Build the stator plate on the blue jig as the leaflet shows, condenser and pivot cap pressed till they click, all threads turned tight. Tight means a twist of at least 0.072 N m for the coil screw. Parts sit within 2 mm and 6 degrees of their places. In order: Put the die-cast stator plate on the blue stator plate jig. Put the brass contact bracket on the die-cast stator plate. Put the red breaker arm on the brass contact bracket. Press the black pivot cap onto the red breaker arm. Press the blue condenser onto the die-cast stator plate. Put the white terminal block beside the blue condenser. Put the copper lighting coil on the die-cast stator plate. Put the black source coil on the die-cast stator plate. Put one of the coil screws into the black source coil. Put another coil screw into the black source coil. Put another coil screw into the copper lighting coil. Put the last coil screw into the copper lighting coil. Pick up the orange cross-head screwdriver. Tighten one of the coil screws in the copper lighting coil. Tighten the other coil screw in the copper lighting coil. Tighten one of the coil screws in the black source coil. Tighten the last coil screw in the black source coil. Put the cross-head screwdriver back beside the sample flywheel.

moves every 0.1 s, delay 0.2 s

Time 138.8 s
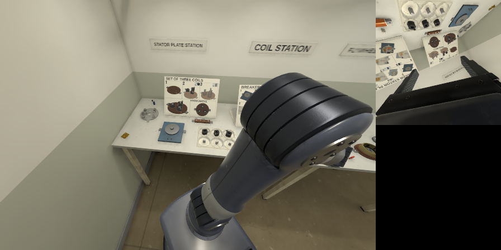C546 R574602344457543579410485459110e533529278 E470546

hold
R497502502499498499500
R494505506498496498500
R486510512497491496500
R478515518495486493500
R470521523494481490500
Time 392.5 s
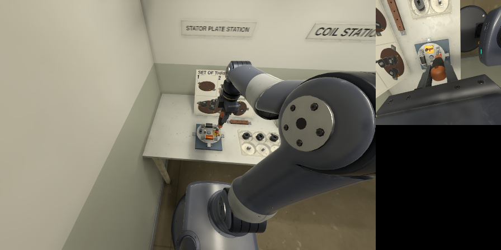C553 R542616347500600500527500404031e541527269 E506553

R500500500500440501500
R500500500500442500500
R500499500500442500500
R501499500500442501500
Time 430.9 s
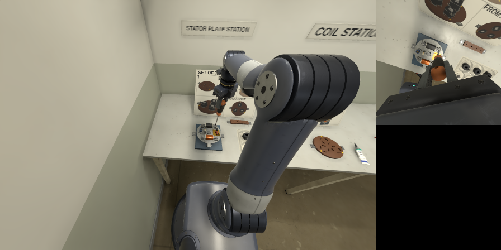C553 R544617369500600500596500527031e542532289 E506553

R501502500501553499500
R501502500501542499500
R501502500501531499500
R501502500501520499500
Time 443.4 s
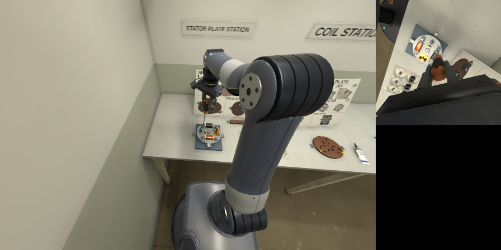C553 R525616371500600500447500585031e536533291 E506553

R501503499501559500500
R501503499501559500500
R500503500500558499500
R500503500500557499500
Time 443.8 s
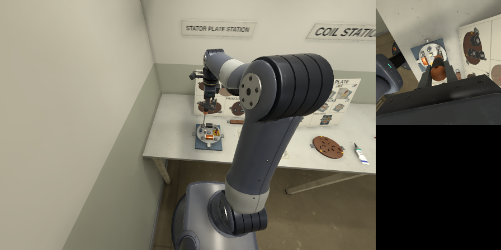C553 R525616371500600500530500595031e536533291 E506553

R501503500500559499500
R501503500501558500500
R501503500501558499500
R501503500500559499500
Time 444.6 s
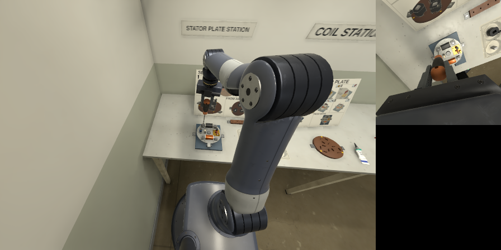C553 R524616371500600500586500449031e536533291 E506553

R501503500500558499500
R501503500500559499500
R501503500500555499500
R501503500500541499500
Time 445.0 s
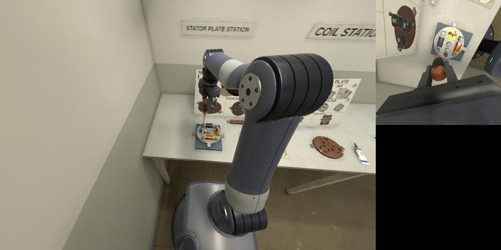C553 R524616371500600500518500402031e536533291 E506553

R501503499500525500500
R501503499500512500500
hold
hold
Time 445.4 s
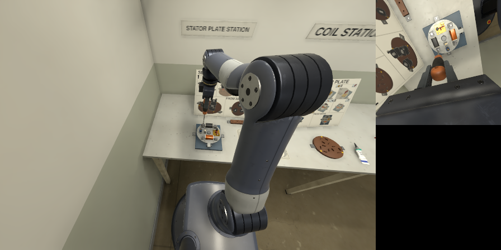C553 R524616371500600500477500403031e536533291 E506553

R500499499
R501496499500497500500
R501495499500477500500
R501497499500454500500
R500499499500443500500
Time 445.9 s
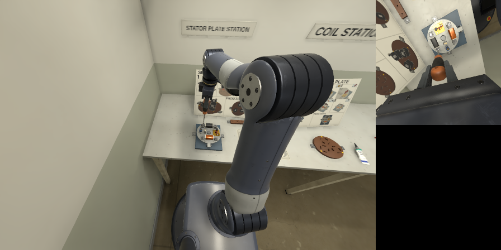C553 R524615371500600500482500402031e536533291 E506553

R500499499500442501500
R501499499500442501500
R502499499500441500500
R501499499500443500500
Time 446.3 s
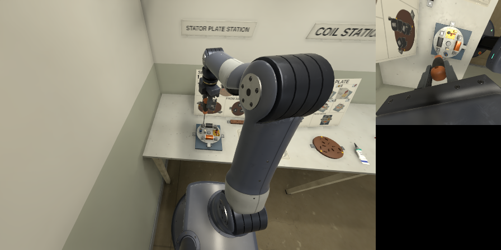C553 R524615370500600500561500421031e536533291 E506553

R500499499500442501500
R501500500500442501500
R501500500500442500500
R501499499500441500500
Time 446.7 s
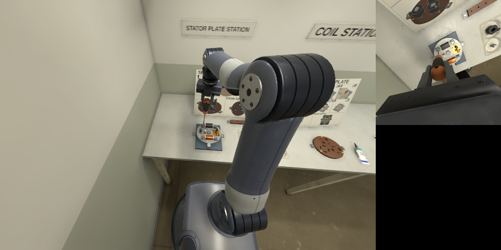C553 R525615371500600500600500506031e536533291 E506553

R501499499500441501500
R501499499500441501500
R501499500501442501500
R501499500501441500500
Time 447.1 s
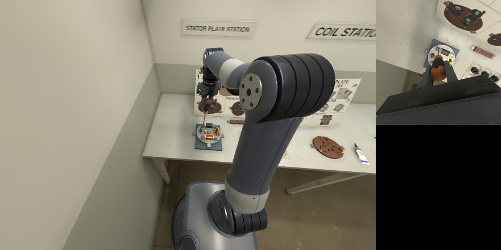C553 R525615371500600500560500580031e536533291 E506553

R501499500500442500500
R500499499500441500500
R500500499500441501500
R500500499500442501500
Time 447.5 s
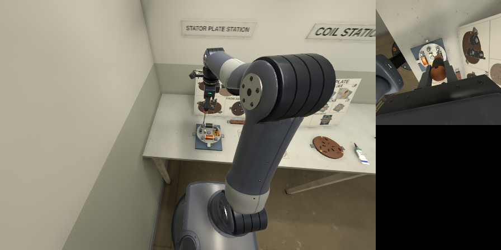C553 R525615371500600500476500597031e536533291 E506553

R501499500500442501500
R501499499501441501500
R501500499501446500500
R500502499500467500500
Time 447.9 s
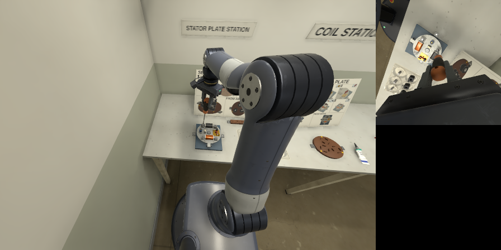C553 R525615371499600500415500553031e536533291 E506553

R500505499500491500500
R501504499500522500500
R501502499500546500500
R501502500500556500500
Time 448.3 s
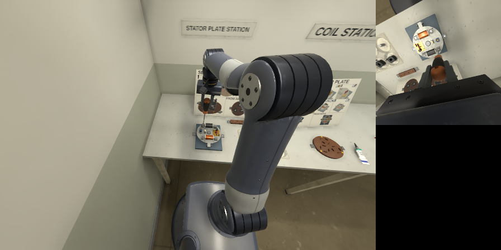C553 R525616371500600500402500521031e536533291 E506553

R501502500500559500500
R501502500500560500500
R501502499500560500500
R500502499500559499500
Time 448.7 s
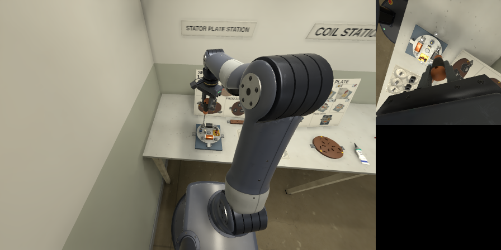C553 R525616371500600500450500586031e536533291 E506553

R500502499500559499500
R501502500500560500500
R501502500501559500500
R501502500500558499500
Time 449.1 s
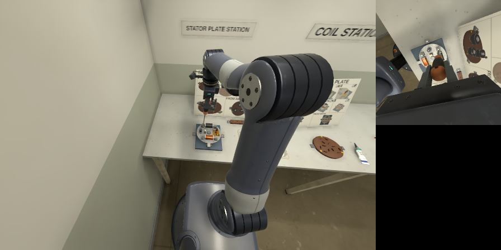C553 R525616371500600500534500594031e536533291 E506553

R500502500500560499500
R501502499501559499500
R501502499501560499500
R501502500500559499500
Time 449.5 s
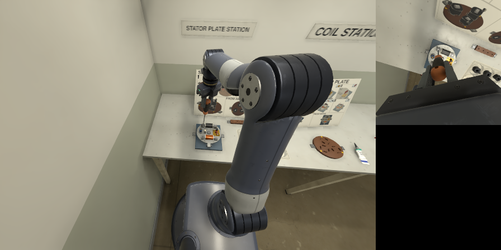C553 R525616371500600500594500535031e536533291 E506553

R501502500500561499500
R501502499500560499500
R501502499500559499500
R501502500500559499500
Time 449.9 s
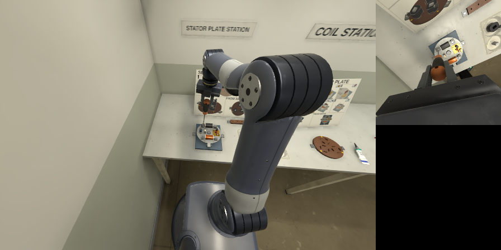C553 R524616371500600500586500450031e536533291 E506553

R501502500500561499500
R501502499500559499500
R501502499500555499500
R501499499500536499500
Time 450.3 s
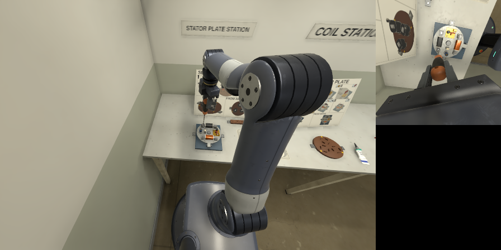C553 R524616371500600500518500402031e536533291 E506553

R501496500500510500500
R501495499500479500500
R501497499500454500500
R500499499500443500500
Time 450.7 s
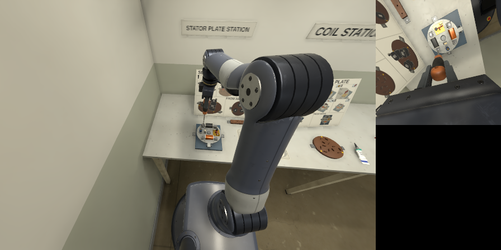C553 R524616371500600500482500402031e536533291 E506553

R500499499500441501500
R501499499500442501500
R502499499500442500500
R501499499500442500500
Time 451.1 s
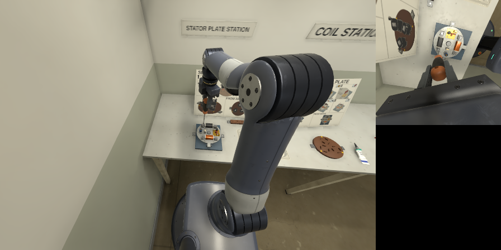C553 R524615371500600500560500420031e536533291 E506553

R501499499500441501500
R501499499500441501500
R501500499500443500500
R501500500500442500500
